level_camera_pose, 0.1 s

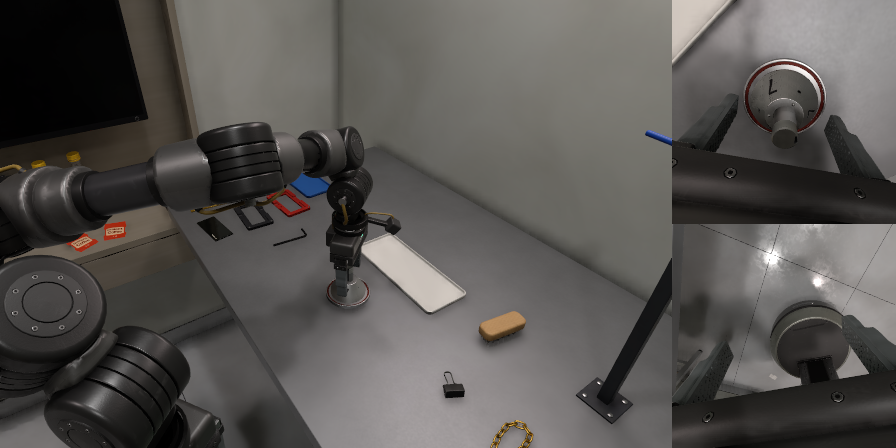R -156 491 196, 0 100 0, -40 0 -92, 110. L 25 617 711, 0 100 0, -32 0 -95, 88. Camera 674, 0 56 83, 100 0 0
R461623299500600500460500408110 L506654428500600500468500405088

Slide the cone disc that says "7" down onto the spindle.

L506640428500600500468500405088
